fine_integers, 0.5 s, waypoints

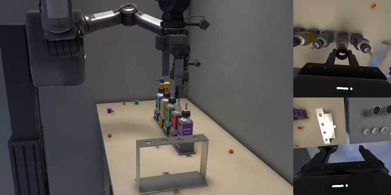R 376 -401 450, 0 0 -100, 0 -100 0, 110. L 569 79 244, -1 0 -100, 1 -100 0, 37. Base. Camera 131 -1174 634, 21 93 -29, 98 -22 1
37580,-40134,44951,-31384,7,24,11000,56907,7940,24416,-31400,-228,100,3709,0,0,0

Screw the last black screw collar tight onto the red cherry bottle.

37560,-40115,44962,-31396,7,39,11000,56956,7910,21266,-31399,-188,87,2739,-1,13,-3
